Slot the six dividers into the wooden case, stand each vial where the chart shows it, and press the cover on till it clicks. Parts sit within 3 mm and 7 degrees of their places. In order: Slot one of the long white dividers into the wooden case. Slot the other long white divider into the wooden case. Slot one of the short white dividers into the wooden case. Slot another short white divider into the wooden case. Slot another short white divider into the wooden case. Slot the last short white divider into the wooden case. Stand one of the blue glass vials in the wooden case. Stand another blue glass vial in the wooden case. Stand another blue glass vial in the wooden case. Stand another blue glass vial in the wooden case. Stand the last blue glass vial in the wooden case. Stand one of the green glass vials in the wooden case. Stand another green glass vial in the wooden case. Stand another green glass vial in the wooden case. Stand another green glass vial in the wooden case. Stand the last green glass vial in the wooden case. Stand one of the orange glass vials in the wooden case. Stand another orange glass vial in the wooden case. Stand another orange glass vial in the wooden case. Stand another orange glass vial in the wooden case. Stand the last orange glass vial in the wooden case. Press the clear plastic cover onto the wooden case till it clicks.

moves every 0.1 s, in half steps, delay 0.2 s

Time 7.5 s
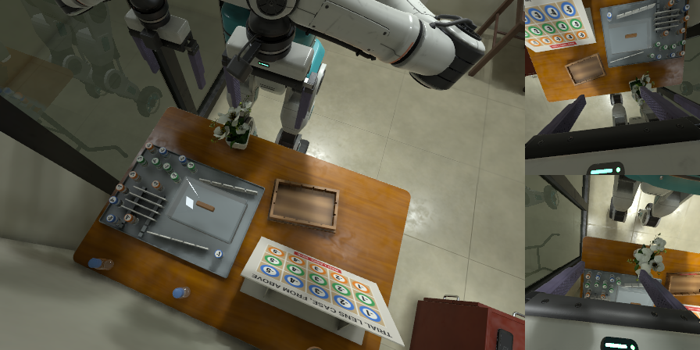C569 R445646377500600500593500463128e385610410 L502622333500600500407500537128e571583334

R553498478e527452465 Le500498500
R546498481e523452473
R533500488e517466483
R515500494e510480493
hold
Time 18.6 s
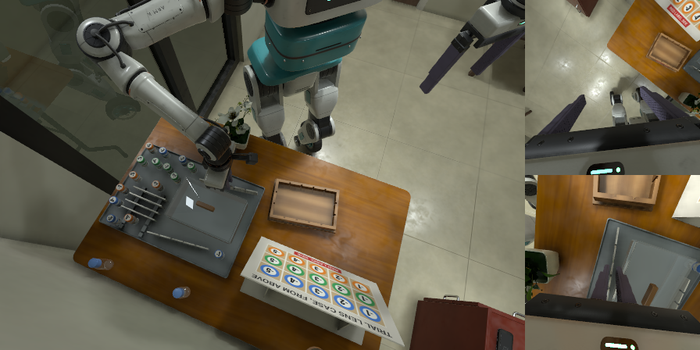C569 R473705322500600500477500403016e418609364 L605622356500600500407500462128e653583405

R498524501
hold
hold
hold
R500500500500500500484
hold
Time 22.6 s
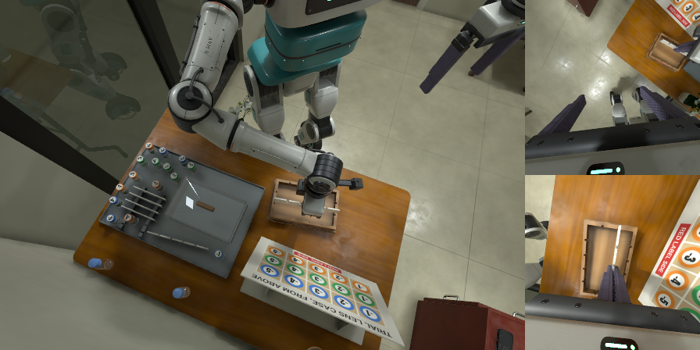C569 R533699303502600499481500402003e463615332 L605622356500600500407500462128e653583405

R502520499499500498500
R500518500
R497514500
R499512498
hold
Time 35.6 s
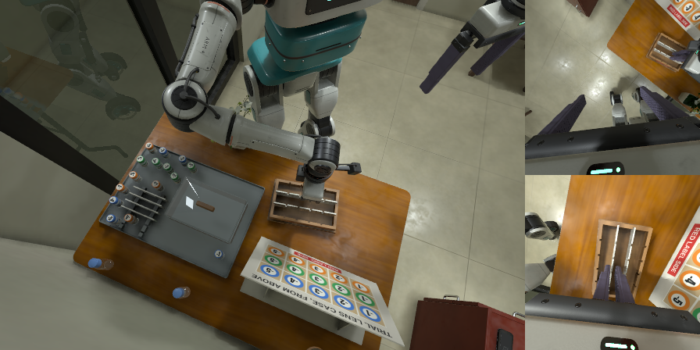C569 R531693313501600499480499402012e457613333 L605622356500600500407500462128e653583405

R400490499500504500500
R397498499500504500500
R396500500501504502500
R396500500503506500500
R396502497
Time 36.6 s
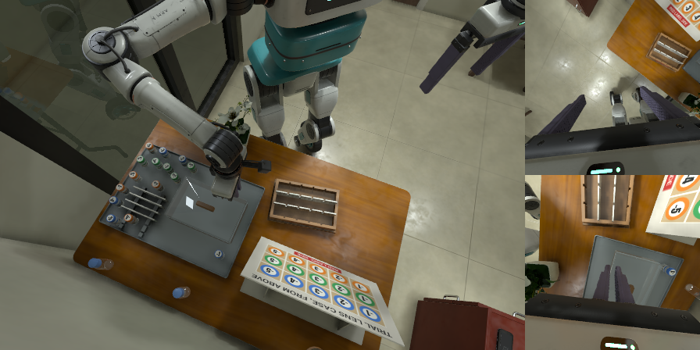C569 R475688311501600500473500404012e419607363 L605622356500600500407500462128e653583405

R396500500501504502500
R397500499500504503500
R396500497500504503500
R396500497500504500500
R397500499500506500500e487498532
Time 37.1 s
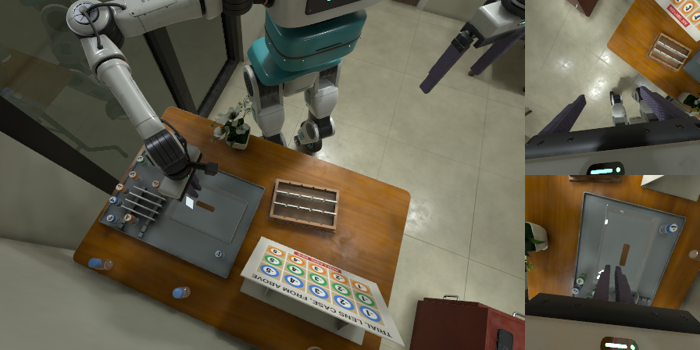C569 R446688311500600500468500405012e411604377 L605622356500600500407500462128e653583405

R396500500e489502526
R397504499501504502500e492500516
R407520499501504502500e498498504
R423536497498504501500e499500496
R453540500e501502492
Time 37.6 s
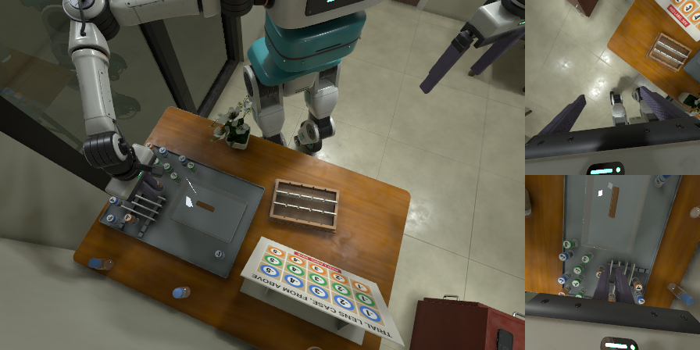C569 R417689310501600500464501407012e409603382 L605621356500600500407500462128e653583405

R480534500e503502490
R494520499e501502492
Re500502497
hold
hold
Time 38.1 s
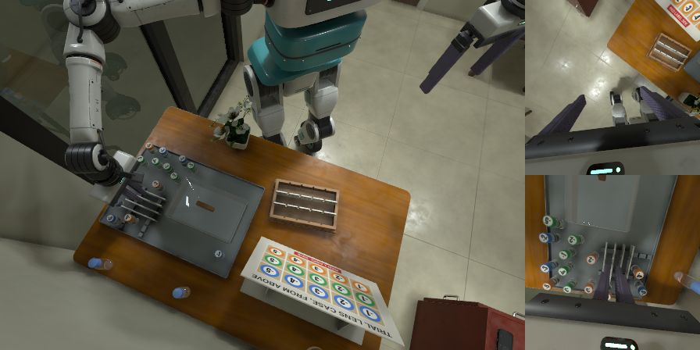C569 R408697310500600500463500407012e410604381 L605622356500600500407500462128e653584405

R501516502500502500500
R500534503
R498544501
R498546501
R500540500
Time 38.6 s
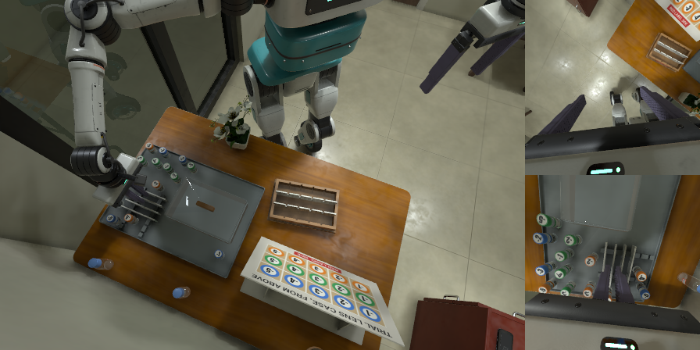C569 R408702310500600500462500407012e410604380 L605622356500600500407500462128e653584405

R500528500
R500514500
hold
R500500500
hold
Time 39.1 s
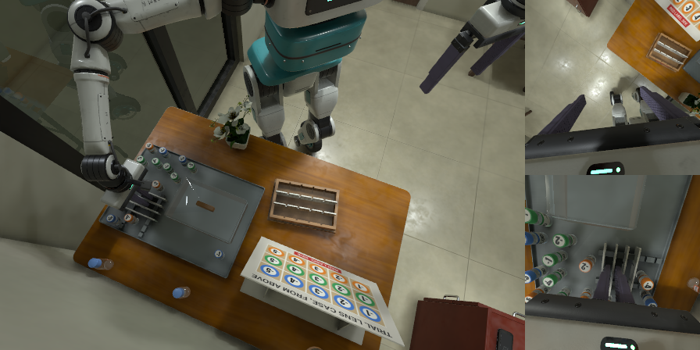C569 R408710311500600500462500407012e411605376 L605622356500600500407500462128e653583405

R500500500501500502488
hold
hold
hold
hold
hold
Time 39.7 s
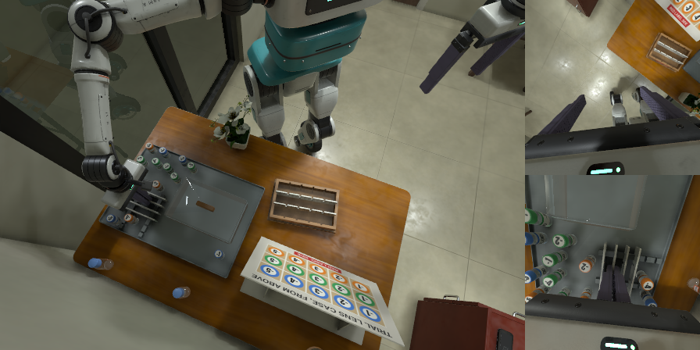C569 R408710311500600500462500407003e412606376 L605622356500600500407500462128e653584405

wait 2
R500478500
R500456500
R501440502
R503432500500502500500
R516428498500506500500
R533428498500512500500
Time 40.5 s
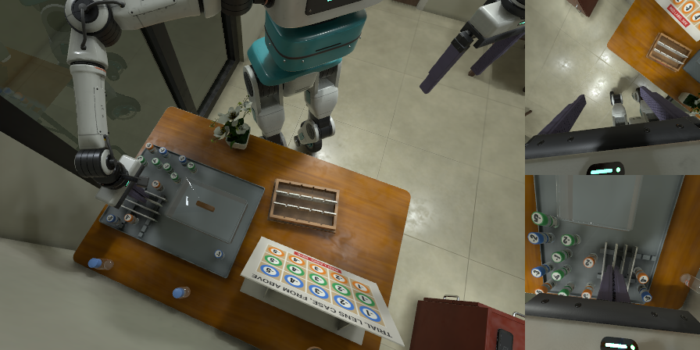C569 R408699311499600500462500408003e410603381 L605622356500600500407500462128e653584405

R563446498502520499500
R592470497502526499500
R602490494500528500500
R605498495499528498500
R606500496500530497500
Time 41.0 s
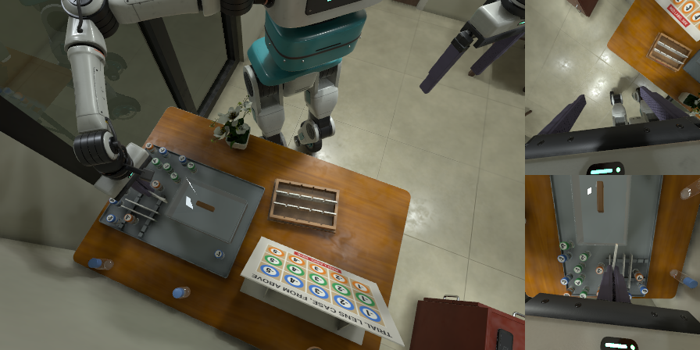C569 R425685310499600500447499415003e410603381 L605622356500600500407500462128e653583405

R606500496502530499500
R604502496502528499500
R604502496499528498500
R604500496499530498500e528506447
R606500496500530500500e533504441
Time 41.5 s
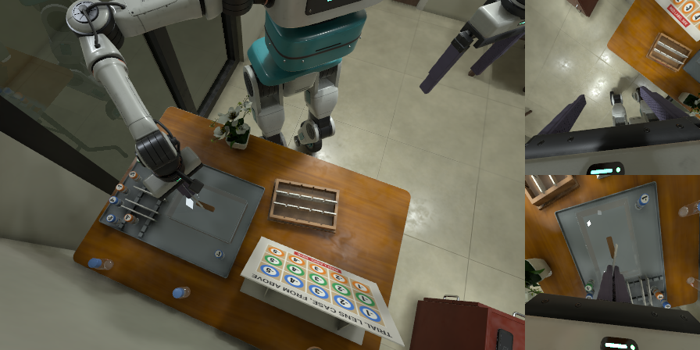C569 R451685309500600500427500431003e413605372 L605622356500600500407500462128e653583405

R606500496500528500500e541506438
R605500495499528498500e547506438
R604498496500528497500
R604500496502528499500
R605500495500530500500
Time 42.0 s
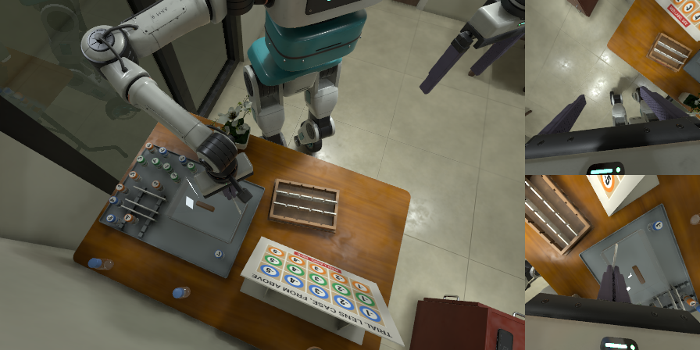C569 R483685308500600500410500456003e427607353 L605622356500600500407500462128e653583405

R605500495497530500500
R604500496499528498500
R604500496499528498500
R605500495499528498500e587504456
R605502495500528500500e589500462
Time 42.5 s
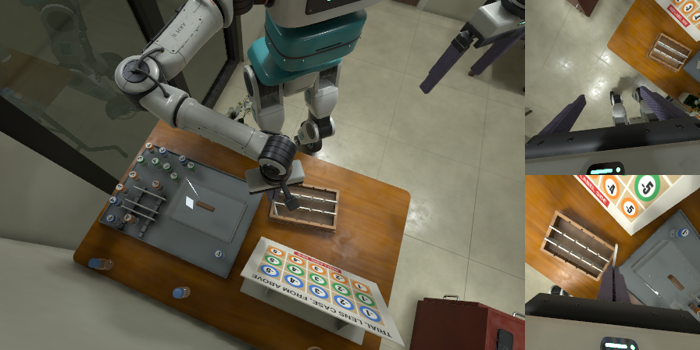C569 R512685306500600500402500482003e447610337 L605622356500600500407500462128e653583405

R604506496499528498500
R599516497499528498500
R584538496499526498500
R565554497499522498500
R536554498499514498500
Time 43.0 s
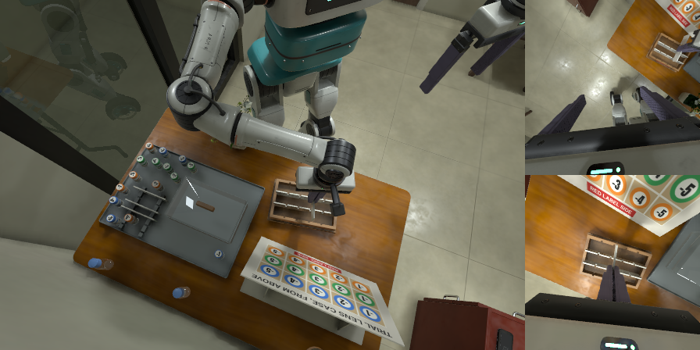C569 R541688305500600500400500510003e472613330 L605622356500600500407500462128e653583405

R512540499499506498500
R503522500499502498500
R500508500
hold
hold
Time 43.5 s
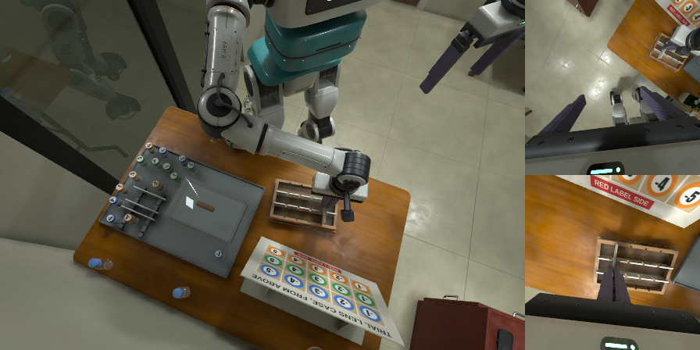C569 R547699305500600500402500519003e478617330 L605622356500600500407500462128e653583405

hold
R500506500504500499500
R501512502509500498500
R501514502
R501516502
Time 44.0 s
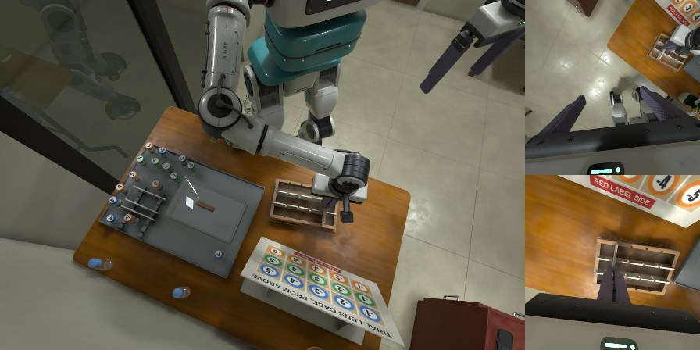C569 R548700305501600503402500519003e478619330 L605622356500600500407500462128e653583405

R501516502
R500514500
R500512500
R500512500
hold
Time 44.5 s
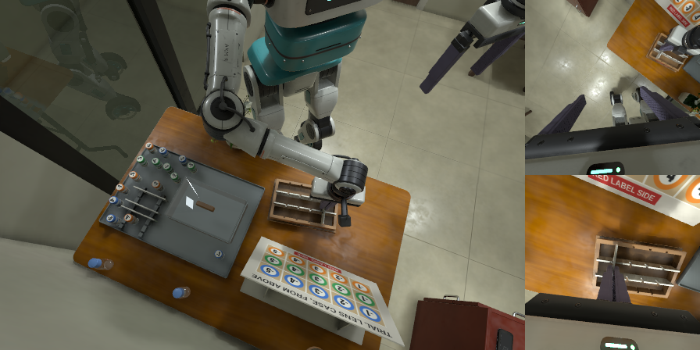C569 R548704306501600504402500519003e479620330 L605622356500600500407500462128e653583405

hold
hold
R500512500
R500520500
R499516498
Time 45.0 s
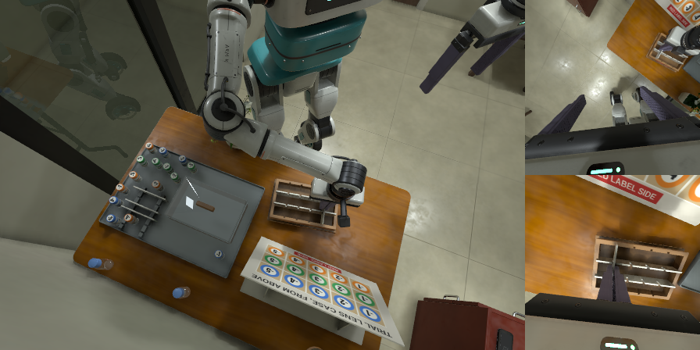C569 R548706306501600504402500519003e479621330 L605622356500600500407500462128e653583405

hold
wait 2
R499502498500500500514
R499502498502500499509
hold
hold
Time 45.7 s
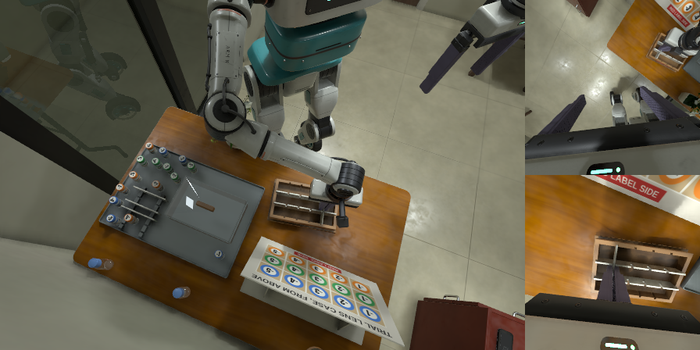C569 R548708306501600503402500519003e479622331 L605622356500600500407500462128e653583405

hold
hold
hold
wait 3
R500478500
R498454501
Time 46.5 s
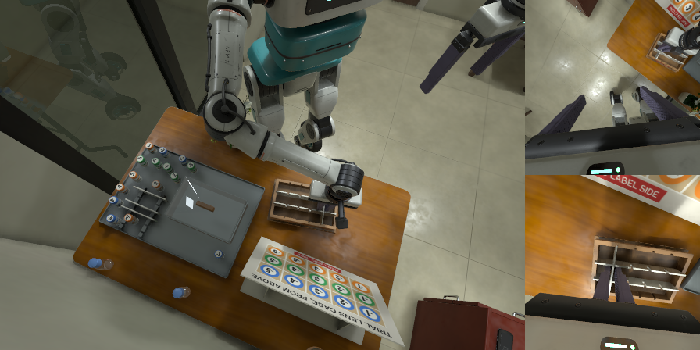C569 R548708305501600504402501519012e479622331 L605622356500600500407500462128e653583405

R490432500498494501500
R477424499500488500500
R446436500500482500500
R417456502501474502500
R401476501501470502500
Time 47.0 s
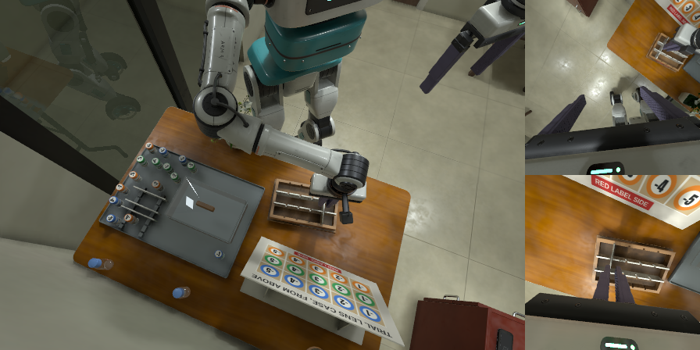C569 R544693305501600503401501513012e471614330 L605622356500600500407500462128e653583405

R396492500500470500500
R393498499500472500500e412486532
R393500499501472502500e420486536
R396500500501472502500e424492541
R394502501500472500500e426494547
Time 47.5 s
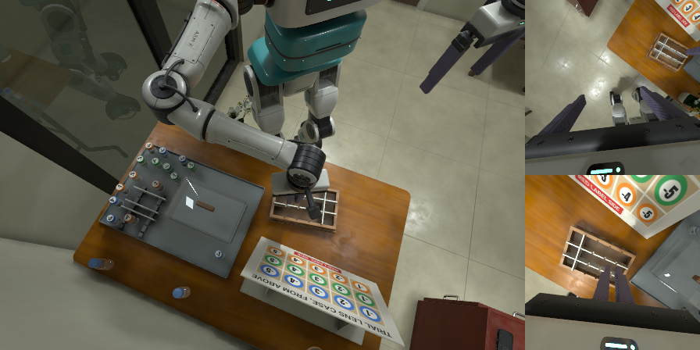C569 R515688305500600503401501485012e446610338 L605622356500600500407500462128e653583405

R393502499498472501500e430488549
R393500499498472501500
R396500500500470500500
R396500500500470500500
R394500501501472502500
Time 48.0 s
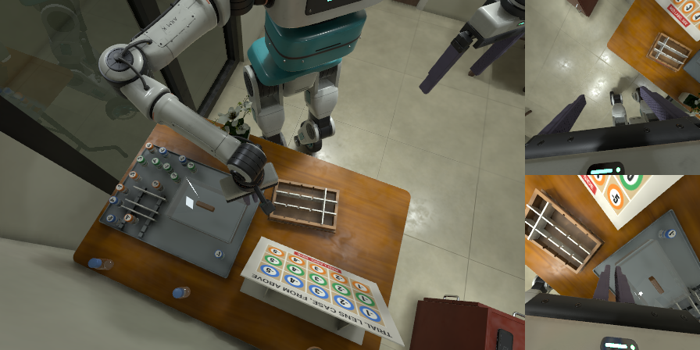C569 R486688305500600501409500459012e427608352 L605622356500600500407500462128e653584405

R394500501501472502500
R394500498500472500500
R394500498498470501500
R393500499498470501500
R394500501500472500500
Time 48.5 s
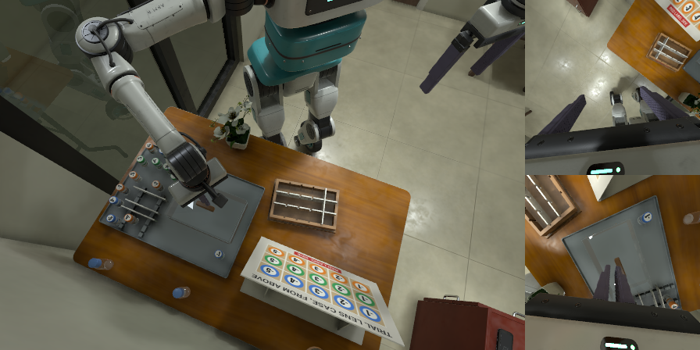C569 R457688305500600501424500436012e416606367 L605622356500600500407500462128e653584405

R396500500500472500500
R394500498500470500500
R394500501500470500500
R396504500498472501500
R406520500498474501500
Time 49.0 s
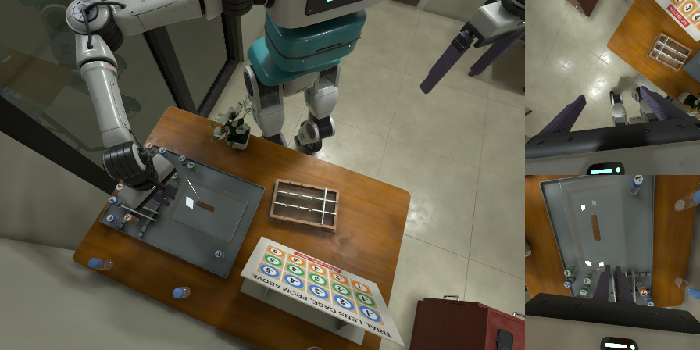C569 R427688305500600501445501417012e411604377 L605622356500600500407500462128e653584405

R420534499500476500500
R452540498498484501500
R480536500498492501500
R494520499
hold
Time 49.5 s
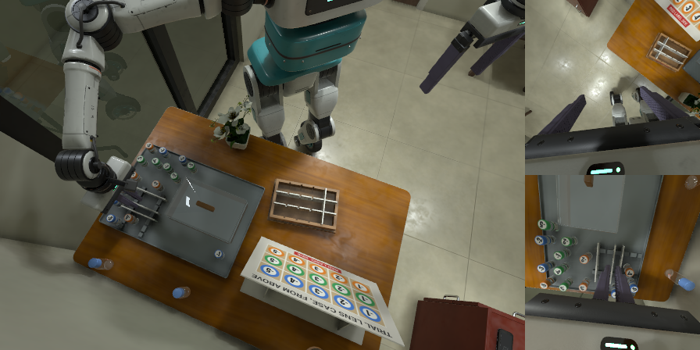C569 R407694305500600500462500408012e411605376 L605622356500600500407500462128e653584405

hold
R500500500
R500502500
R501516502
R502532503500502500500
R501544502
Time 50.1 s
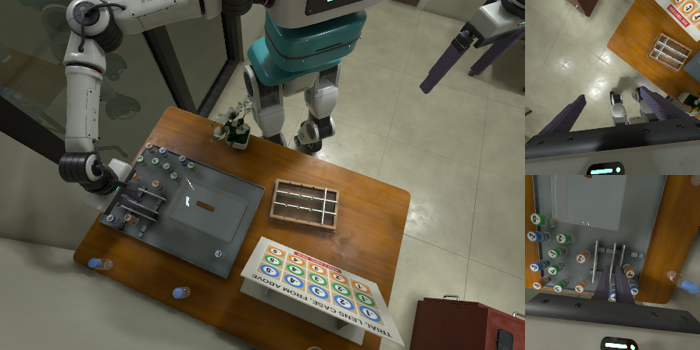C569 R406698305500600500463500407012e412605375 L605622356500600500407500462128e653584405

R500546500
R500540500
R500530500
R500516500
hold
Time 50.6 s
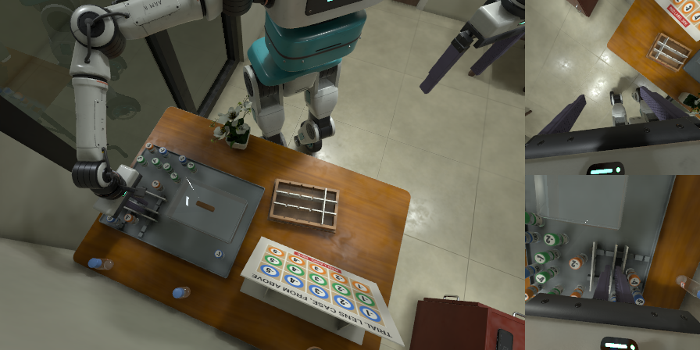C569 R407709305500600500462500408012e414607371 L605622356500600500407500462128e653584405

hold
R500498500500500500488
hold
R500500500
hold
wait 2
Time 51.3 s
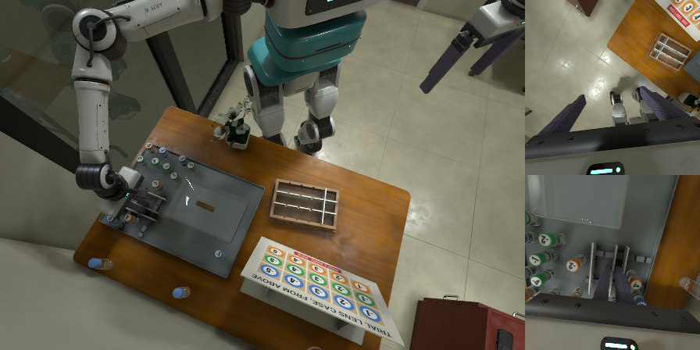C569 R407710305500600500462500408003e414607371 L605622356500600500407500462128e653584405

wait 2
R500478500
R500454500
R500440500
R506434501
R520430500500506500500
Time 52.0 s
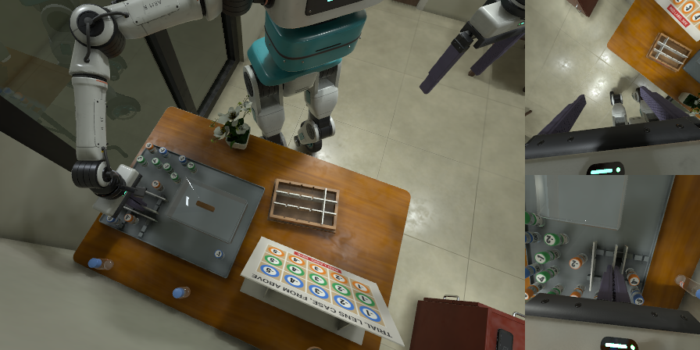C569 R407703305500600500462500408003e412605375 L605622356500600500407500462128e653584405

R543432501501516502500
R573454501503524500500
R594480500502528499500
R606496499499530498500
R606500502500530500500
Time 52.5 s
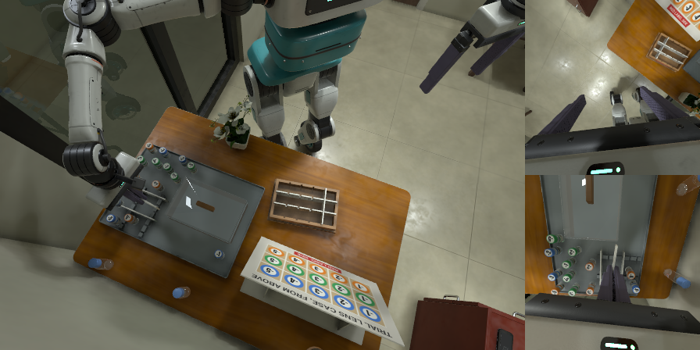C569 R419687305499600500450500414003e411603378 L605622356500600500407500462128e653584405

R606500502502530499500
R608502502500532497500
R607502501500532497500
R606500502502532499500e524504455 Le501500502
R606500502500532500500
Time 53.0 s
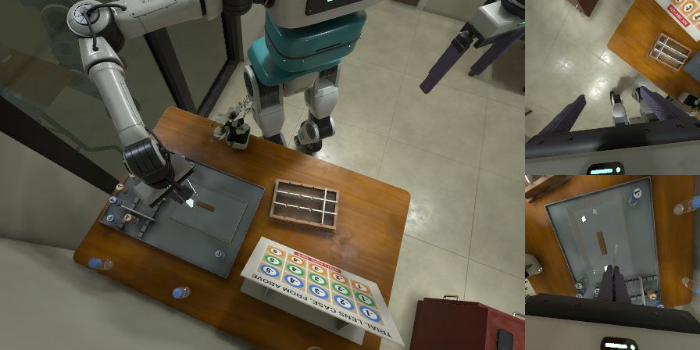C569 R448687306500600500427499432003e414606370 L605622356500600500407500462128e653584405

R606498499497530500500
R606502502502530499500
R606500502502532499500
R606500502499532498500
R607500501499530498500e556502444
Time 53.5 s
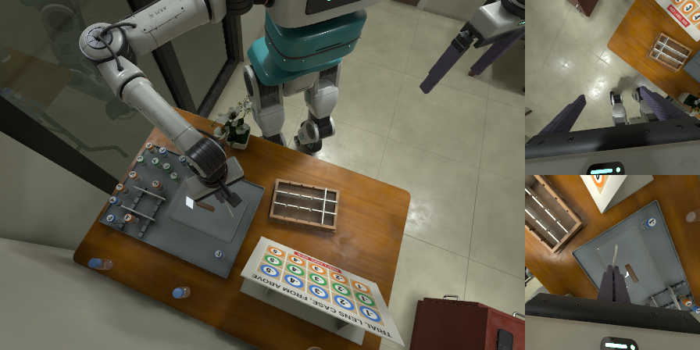C569 R478687306500600500410500456003e425608354 L605622356500600500407500462128e653583405

R606500502499530498500
R604500500500532500500
R606500502500532500500
R607500501499532498500
R606502502499530498500
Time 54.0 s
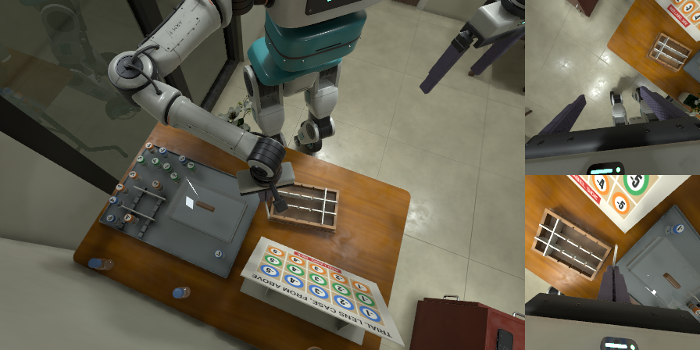C569 R507687306499600500401499485003e444610339 L605622356500600500407500462128e653583405

R603510501499530498500
R590528501499528498500
R572546499499524498500
R542548499499516498500
R517538500499508498500
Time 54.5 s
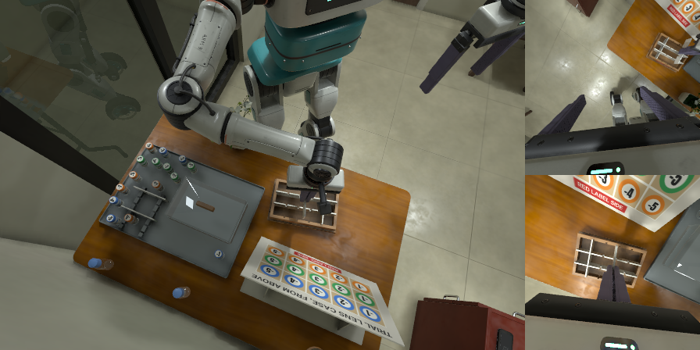C569 R533690307500600500401500511003e462613332 L605622356500600500407500462128e653583405

R503522500
R500508500500500500500
hold
hold
hold
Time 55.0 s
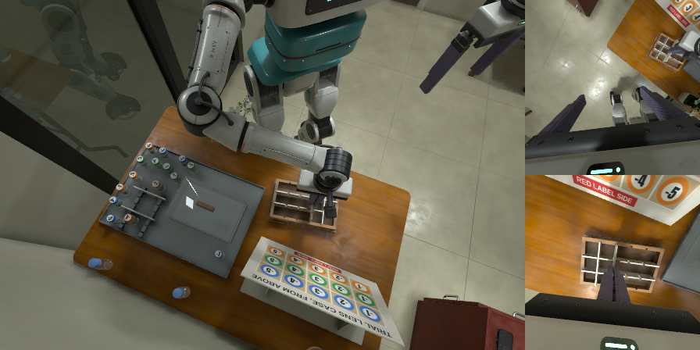C569 R538699307500600500402500519003e468618331 L605622356500600500407500462128e653583405

R497510500
R497518500
R498520501498500501500
R500516500
R500514500
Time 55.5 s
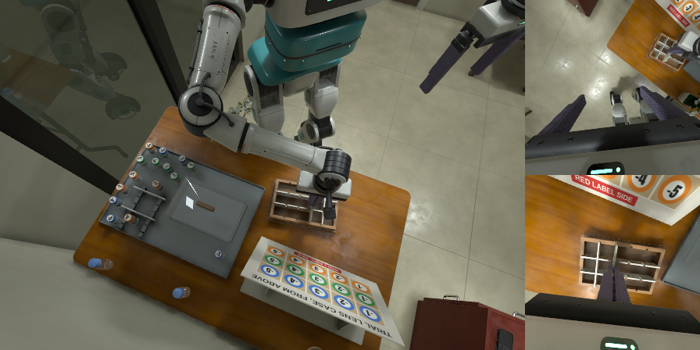C569 R538701307500600500402500519003e469619331 L605622356500600500407500462128e653584405

R500512500
R500516500
R500512500
R500506500
hold
